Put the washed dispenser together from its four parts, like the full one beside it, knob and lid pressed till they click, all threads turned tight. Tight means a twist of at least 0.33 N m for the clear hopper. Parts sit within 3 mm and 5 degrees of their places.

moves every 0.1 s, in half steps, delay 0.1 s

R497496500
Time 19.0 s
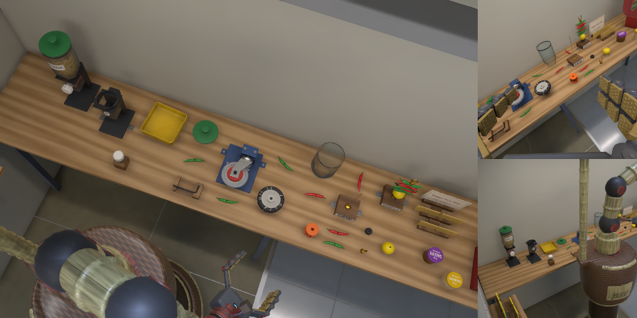C568 R536814292557546568565525428132e474681259

B503502506
B510506521
B517511539
B523515551
B525517555
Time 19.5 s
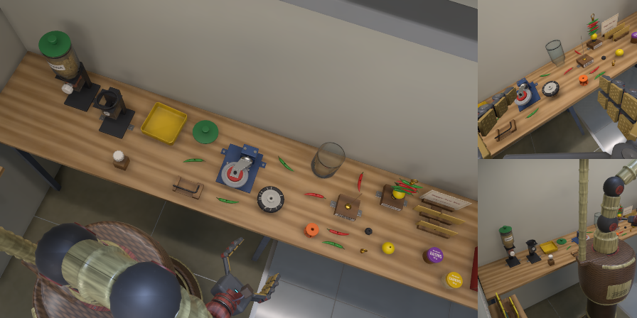C568 R534813311550546573572526435132e476681272

B523515549
B516511536
B508505517
hold
hold
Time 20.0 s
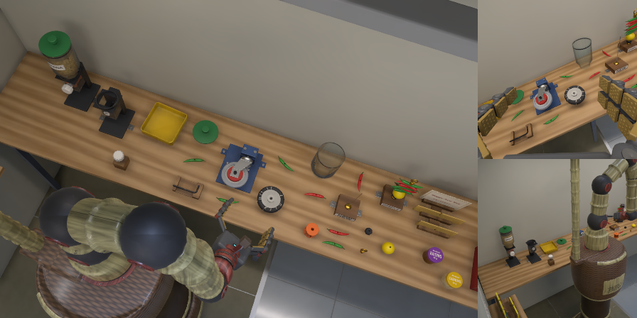C568 R530813333542546578578525443132e477681286

hold
hold
hold
hold
hold
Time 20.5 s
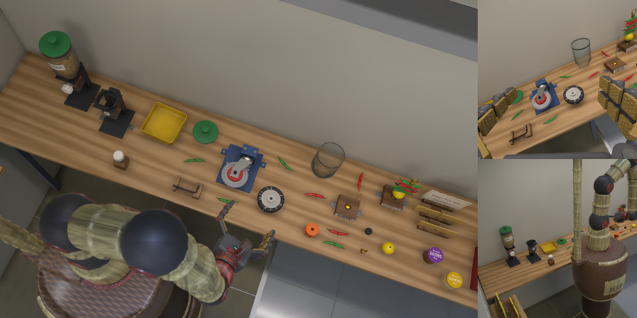C568 R531813332542546578578525443132e477681286

hold
hold
R497502500
R496514501e501518502
R496528501e498532501
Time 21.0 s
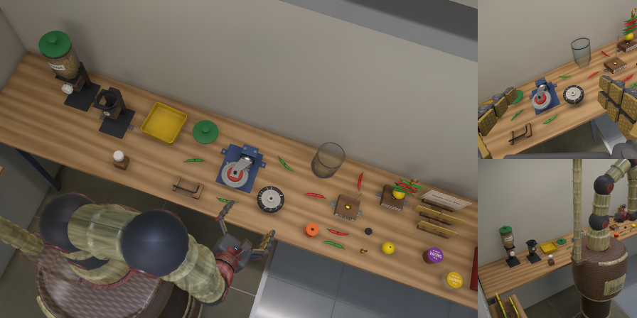C568 R531815332542546578578525443132e477682286

R497538500e502542499
R499546498e510548497
R497546497e507548497
R496540498e500544500
R497538500e500542500
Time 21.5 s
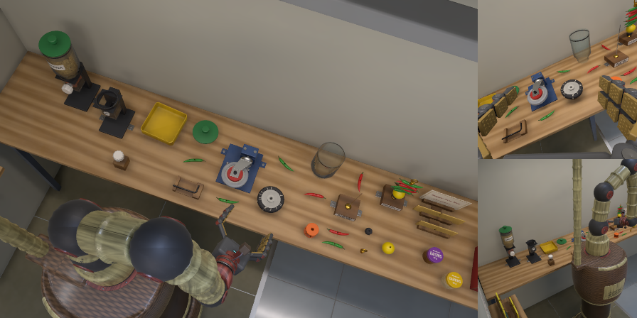C568 R531828332542546578578526443132e478695286

R496540501e503542500
R497538500e502542499
R497536497e500540500
R497536497e500540500
R497534500e498538501
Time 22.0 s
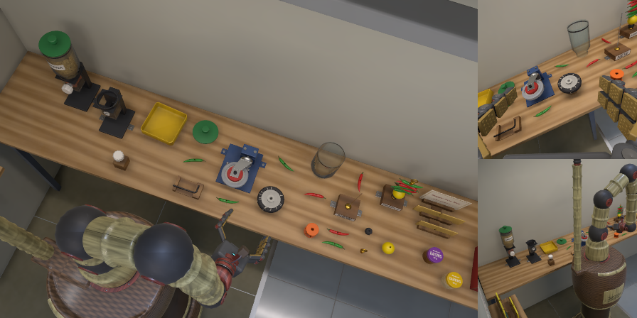C568 R531839332542546578578525443132e479706286

R497534500e498538501
R497536500e500538500
R496536498e500538500
R497530500e496534501
R497520500e490528503
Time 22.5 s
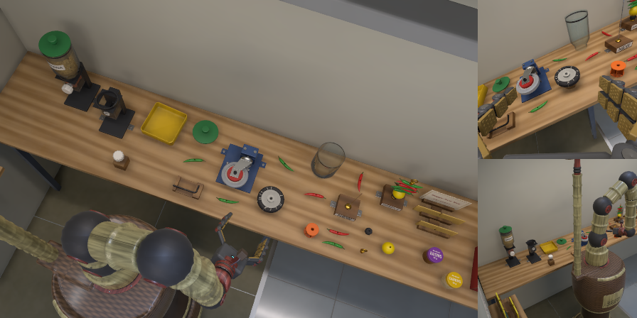C568 R531849332542546578578526443132e478716286

R497508500e491516505
Re498506501
hold
hold
hold
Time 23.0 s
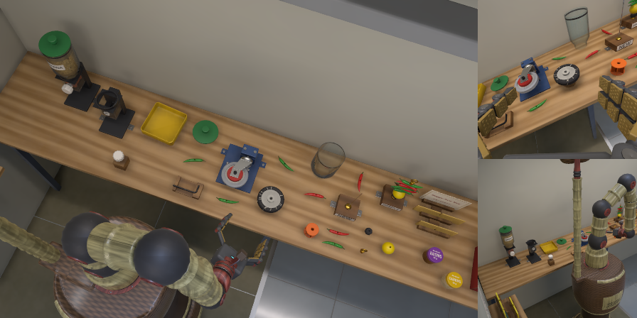C568 R531851332542546578578525443132e477718286

R526504497491498502460
R556510499481496502460
R578514499477494503460
R588516498474494503500
R594516496471494503500
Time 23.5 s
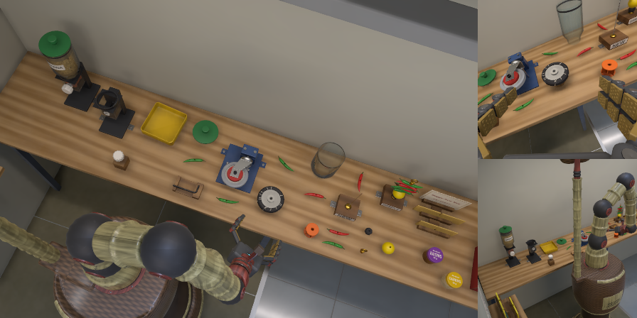C568 R547854332537559572580519443132e481718291

R593514497471494503500
R593512497471494503500
R593514497470494501460
R593514497470494501460
R591516499471494503460
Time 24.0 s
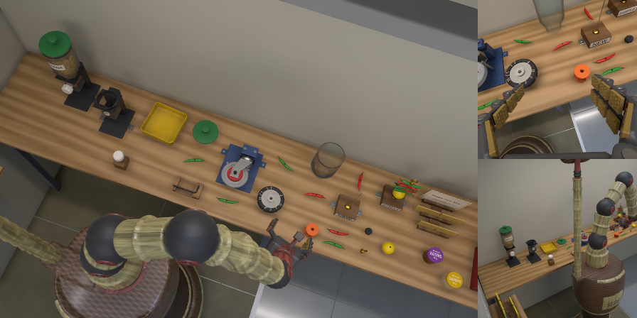C568 R573859332530578555584507446104e493720298

R585528501474496503468
R571542505478498502500
R543550509487498500500
R517546512
R499528506
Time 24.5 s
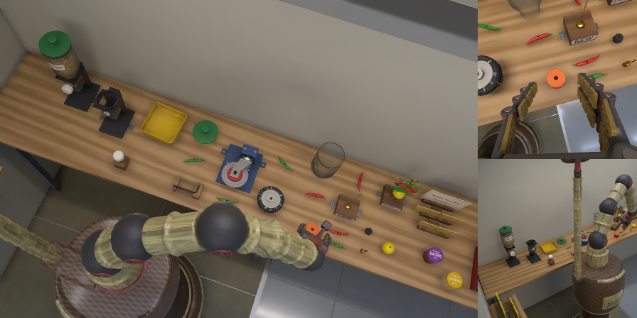C568 R590871335526586544585501448072e506730304

hold
hold
hold
hold
hold
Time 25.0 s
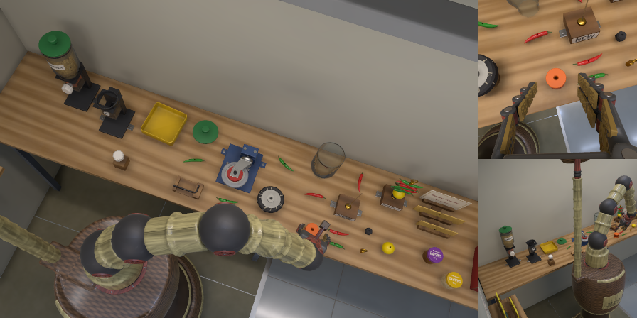C568 R590872335527586544585500448072e507731304

R497494500
hold
R494494499
hold
hold
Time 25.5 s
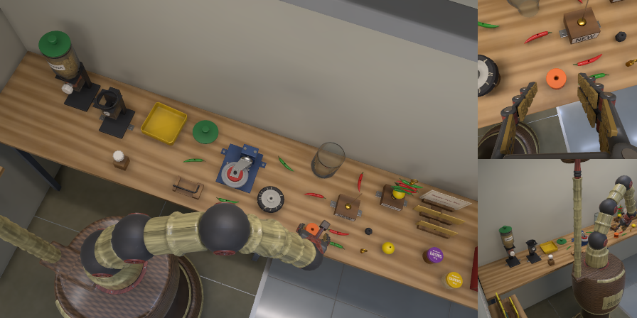C568 R589872335527586544585500448072e506730304

hold
R503514507
R505534516
R506544521
R508542522
R508538519
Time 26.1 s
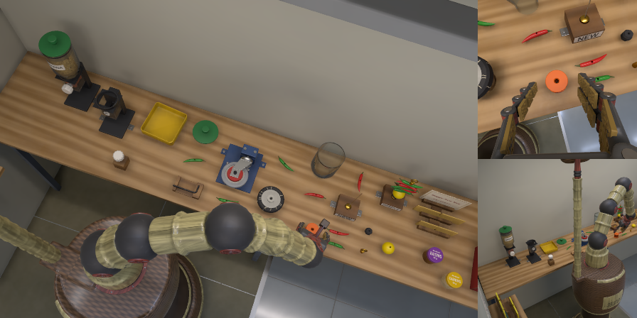C568 R592880338526586544585500448072e512737306

R504534515
R502518509
hold
hold
hold
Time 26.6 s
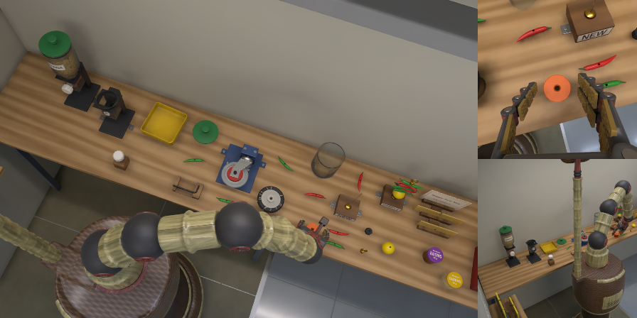C568 R593886341527586544585500448072e514741308

hold
hold
R497496500500500500466
hold
hold
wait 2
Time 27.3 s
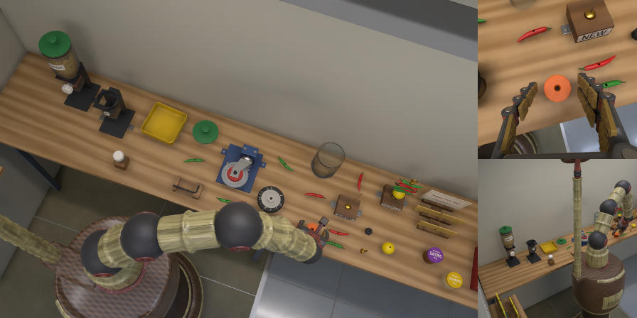C568 R593886341527586544585500448066e514741308

hold
hold
hold
hold
hold
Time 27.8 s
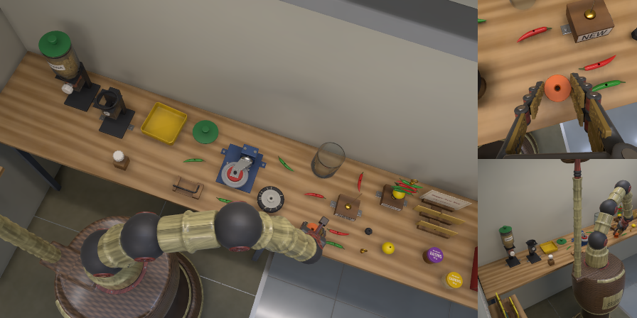C568 R593886341527586544585500448046e514741308

R499496498500500500490
hold
hold
hold
hold
